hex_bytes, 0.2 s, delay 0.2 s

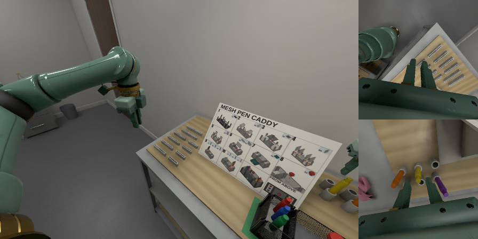R 592 380 229, 0 100 0, -72 0 69, 33. L -163 271 377, 0 100 0, 22 0 98, 13. Base. Camera 549, 0 56 83, 100 0 0

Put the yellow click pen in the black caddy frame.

80B8069138007EE800B28800800800800800800E21800800800
